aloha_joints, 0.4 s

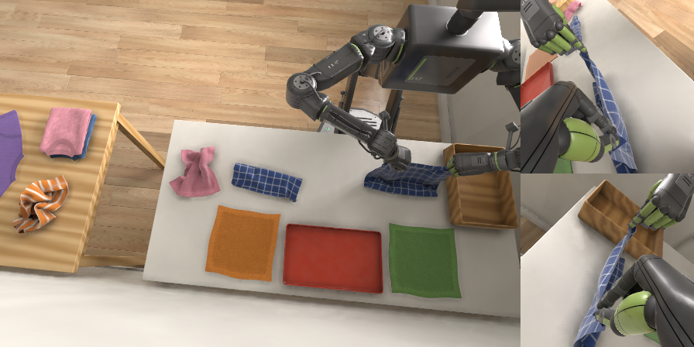R joints 90 53 -87 114 114 -63 -33, 382 -112 155, -6 0 -100, 0 100 0, 0, tips 14 39 125, 17 49 125, 7 45 63, -10 43 56, -22 42 51. L joints 57 41 -42 114 95 -89 -25, 384 107 155, -5 1 -100, 0 100 1, 0, tips 15 -40 125, 17 -52 126, 6 -45 63, -10 -43 56, -22 -41 51. Torso joints 373. Base. Camera 773 -538 1125, -29 -3 -96, -10 99 0
[0.987, 0.714, -0.740, 1.989, 1.652, -1.558, -0.441, 0.00, 0.015, -0.040, 0.125, 0.017, -0.052, 0.126, 0.006, -0.045, 0.063, -0.010, -0.043, 0.056, -0.022, -0.041, 0.051, 1.579, 0.928, -1.515, 1.988, 1.982, -1.096, -0.574, 0.00, 0.014, 0.039, 0.125, 0.017, 0.049, 0.125, 0.007, 0.045, 0.063, -0.010, 0.043, 0.056, -0.022, 0.042, 0.051, 0.373, 0.000, 0.000, 0.000]

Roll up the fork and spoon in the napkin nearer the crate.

[1.083, 0.615, -0.766, 1.746, 1.656, -1.620, -0.542, 0.01, 0.020, -0.073, 0.108, 0.024, -0.018, 0.107, 0.006, -0.045, 0.063, -0.010, -0.043, 0.056, -0.021, -0.041, 0.051, 1.621, 0.820, -1.543, 1.743, 2.082, -1.169, -0.703, 0.00, 0.019, 0.074, 0.107, 0.024, 0.018, 0.107, 0.007, 0.045, 0.063, -0.011, 0.043, 0.056, -0.021, 0.041, 0.051, 0.365, 0.000, 0.000, 0.000]
